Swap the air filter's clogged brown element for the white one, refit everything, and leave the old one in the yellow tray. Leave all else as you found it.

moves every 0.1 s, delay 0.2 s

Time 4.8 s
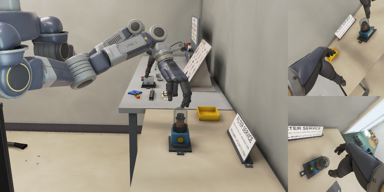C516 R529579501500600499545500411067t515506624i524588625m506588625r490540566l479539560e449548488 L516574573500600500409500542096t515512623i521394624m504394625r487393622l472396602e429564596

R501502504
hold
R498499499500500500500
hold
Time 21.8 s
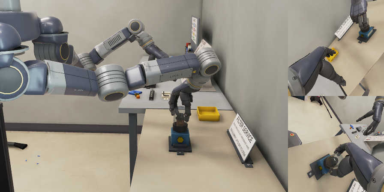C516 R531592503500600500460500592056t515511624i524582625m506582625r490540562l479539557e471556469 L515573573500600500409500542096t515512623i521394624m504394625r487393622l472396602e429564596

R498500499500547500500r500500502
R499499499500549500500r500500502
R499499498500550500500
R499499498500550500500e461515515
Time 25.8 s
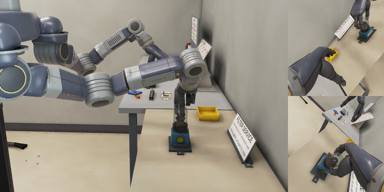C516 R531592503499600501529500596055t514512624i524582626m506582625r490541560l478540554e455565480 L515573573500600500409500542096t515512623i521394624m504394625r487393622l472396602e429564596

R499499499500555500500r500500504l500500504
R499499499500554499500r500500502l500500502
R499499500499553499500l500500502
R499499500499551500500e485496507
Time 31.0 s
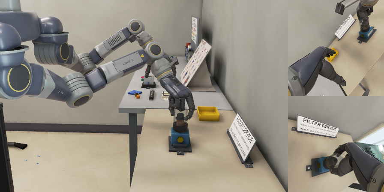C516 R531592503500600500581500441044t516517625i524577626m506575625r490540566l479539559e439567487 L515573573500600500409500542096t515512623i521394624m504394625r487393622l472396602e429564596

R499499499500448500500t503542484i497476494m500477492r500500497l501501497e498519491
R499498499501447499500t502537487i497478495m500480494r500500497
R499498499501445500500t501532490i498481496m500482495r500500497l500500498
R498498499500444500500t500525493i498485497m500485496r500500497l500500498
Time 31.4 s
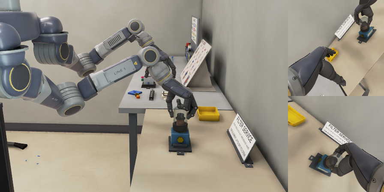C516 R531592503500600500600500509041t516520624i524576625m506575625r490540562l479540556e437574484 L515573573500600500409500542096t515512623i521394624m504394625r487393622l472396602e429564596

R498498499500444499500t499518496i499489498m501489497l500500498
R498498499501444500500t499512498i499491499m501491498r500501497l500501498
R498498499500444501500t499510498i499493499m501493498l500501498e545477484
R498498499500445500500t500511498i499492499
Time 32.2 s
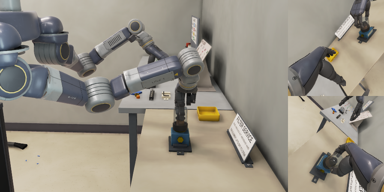C516 R531592503500600500485500599043t514517624i524576626m506575625r490542557l478541551e468561470 L515573573500600500409500541096t515512623i521394624m504394625r487393622l472396602e429564596

R498497498500486500500t503529492m500486496
R498496498t503528493
Rt502526493i498486497m500487496
Rt502524495i498488498m500488497
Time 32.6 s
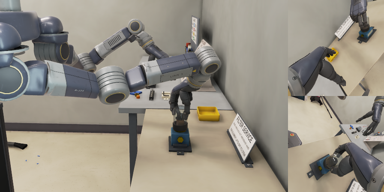C516 R531591503500600500453500588042t515518624i524575625m506574625r490543556l478542551e474554465 L515573573500600500409500542096t515512623i521394624m504394625r487393622l472396602e429564596

R499499499t502522495i499489498m500489497
Rt502520496m500490497
R499497499500501500500t501518496i499490498
R498491499500504500500t501518497m500491498
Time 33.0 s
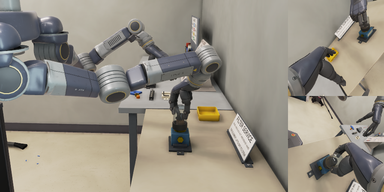C516 R531591503500600500454500589042t515518624i524576626m506574625r490543556l478542551e474554465 L515573573500600500409500542096t515512623i521394624m504394625r487393622l472396602e429564596

R498483499500508500500t501520496m500490497
R498473499500513500500t502524495i498488498m500488497
R498465498500516500500t502526494i498487498e492492512
R498464495500518500500t502527494e491492512
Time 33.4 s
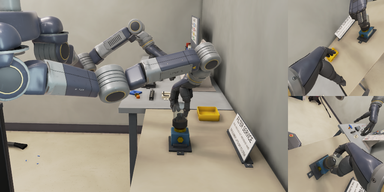C516 R531586503499600500462500592042t515517624i524575625m506574625r490543556l478542551e472554468 L515573573500600500409500542096t515512623i521394624m504394625r487393622l472396602e429564596

R498469490500519500500t502526494e492496510
R497481476500519500500t502524494i498488497e492507506
R496493462500518500500t501522495m501489497e494514502
R495500453500518500500t501521496i498489498e494515501
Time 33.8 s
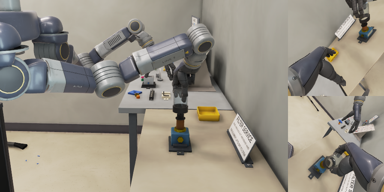C516 R530572500500600500488500599042t515518624i524575626m506574626r490543556l478542551e468553473 L515573573500600500409500542096t515512623i521394624m504394625r487393622l472396602e429564596

R496503450500519500500t501522495e492503507
R495508454500519500500t502524495i499488498e492502507
R495513461499519500500e494512501
R496522469499519500500e492520499
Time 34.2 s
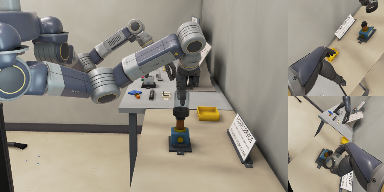C516 R529573478500600501520499598042t515517624i524575625m507574626r490543556l478542551e465557475 L515573573500600500409500542096t515512623i521394624m504394625r487393622l472396602e429564596

R498530478500518501500t502523495e487523501
R499538487500518500500e481526503
R499544494499519500500t502521496i498489498e475528504
R498543498499517500500e474527503
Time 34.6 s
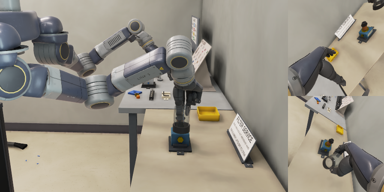C516 R528584469500600501544499590042t515517624i524575625m507574626r490543556l478542551e459567475 L515573573500600500409500542096t515512623i521394624m504394625r487393622l472396602e429564596

R498538499500515500500m500490497e476523502
R499529499500511500500e482516501
R499520499500507500500t501522495
R499513499
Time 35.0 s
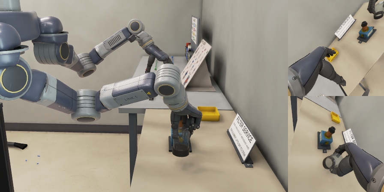C516 R528602468499600500565500576042t515517624i524575625m507574626r490543556l478542551e449577476 L515573573500600500409500541096t515512623i521394624m504394625r487393622l472396602e429564596

R499510499t501517497i498492499m500492498
R499506500t500506499i499497499m500497499
Rt500499500i500501500m500501500
Rt500498500i500502500m500502500
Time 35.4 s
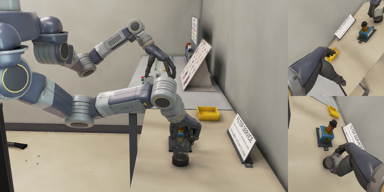C516 R528608468499600500568500574043t515517624i524576626m507574626r490543556l478542551e447580476 L515573573500600500409500542096t515512623i521394624m504394625r487393622l472396602e429564596

Rt500497500i500503500m500503500
Rt500496500i500504500m500504500
Rt500493500i500508500m500509500r500500503l500498504
Ri500506500r500499504l500499503
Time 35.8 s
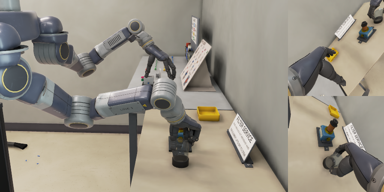C516 R528608468499600500567500574049t515514624i524578625m507577626r490543556l478542551e447580476 L515573573500600500409500542096t515512623i521394624m504394625r487393622l472396602e429564596

Rt500497500r500498507l501498506
Rr500499504l501499504
Rr500501503l501499504
Rr500500502
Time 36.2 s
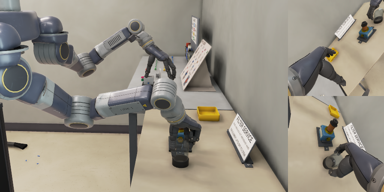C516 R528608468499600500567500574062t515508624i524585625m507585626r490541562l478539556e447580476 L515573573500600500409500542096t515512623i521394624m504394625r487393622l472396602e429564596

Rr500500502
Rl500500501
Rr500499501
hold
Rr500499501
hold
R500499499
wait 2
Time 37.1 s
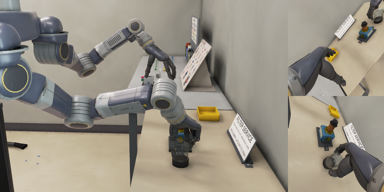C516 R528608468499600500567500574062t515508624i524585625m507586626r490540566l478539560e447580476 L515573573500600500409500542096t515512623i521394624m504394625r487393622l472396602e429564596

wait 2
Li501500500r500508501l500501501
Li502500500m501500500r500538496l502520507
Li502500500m502500500r502562471l505552498
Lr502551451l507561471
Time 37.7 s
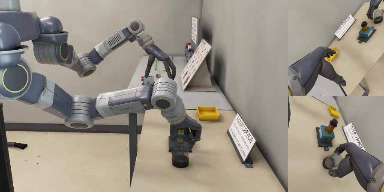C516 R528608468499600500567500574062t515508624i524585625m507586626r490540566l478539560e447580476 L515573573500600500409500542096t515512623i523395624m505394625r487422620l473410608e429564596

Lr503523453l505538452
Ll502511465
Ll500499484
Lr500500498
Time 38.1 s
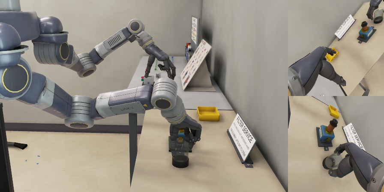C516 R528608468499600500567500574062t515508624i524585625m507586626r490540566l478539560e447580476 L515573573500600500409500542096t515512623i523394624m506394625r490460569l479462565e429564596

R499496499t500498500i500502500m499502500 Lr500500499
R499489499 Ll500500499
R499478499
R499468499e509484506
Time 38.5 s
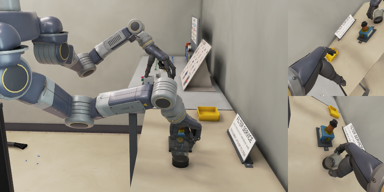C516 R528606468500600500567500574065t515507624i524586625m506587626r490540566l478539560e448579476 L515573573500600500409500542096t515512623i523394624m506394625r490460567l479461560e429564596

R498467490500503499500t500505500i500495500m500495500e510484505 L500499495500502500500t500492501i500511501m500508500
R496475472500508500500e511490500 L501500488500506500500t500488501i500515501m500512500
R494486458500511500500t500505500i500495500m500495500e512497494 L503501479500511500500t500487501i501513500m500512500
R494495452500513500500t500504500e511501491 L505502471500516500500t500488500i501511500m500512500
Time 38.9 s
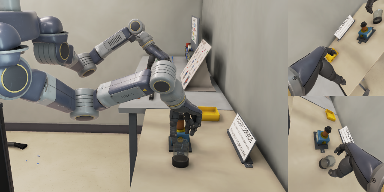C516 R527593461500600500573500568057t515510624i524582625m506583626r490540566l478539560e452573477 L516574570500600500412500547082t515502624i523408625m506404625r490460566l478461560e430564595

R493500450500514500500t501518498i499491499m500491498r500500498l501501498e512502489 L506502466500518500500t500487500i500512500m500512500
R493500450500514500500t500505500i499497500m500497499r501500500l501500500e513502488 L507502465500519499500t500488500i500512500m500512500
R493500450500514500500t500496500i500502500m500501500r500500501e515501487 L507503466500519499500t500488500i500506500m500512500
R493499451500514500500r500500501l500500501 L506503466500519500500t500491500i500505500m500505500
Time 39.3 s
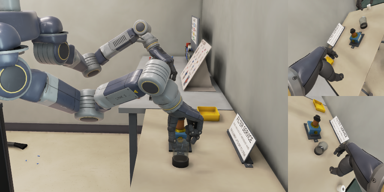C516 R525592442500600500584499554039t515522624i523576625m506577624r490540565l479539559e457574473 L519575558500600500425500567055t515489624i524421625m506417625r490460566l478461560e438564593

R493499451500513500500t500495500 L506502466500519500500t500498500i500504500m500505500
R494500450500513501500 L506502466500519500500t500502500i500501500m500501500
R494507456500512501500e514501484 L506503466500519500500t501491498i499505499m500506498r500500499l501500499e524494489
R495518468500509500500e504506490 L506503466500519500500t500497500i500501500m501502500
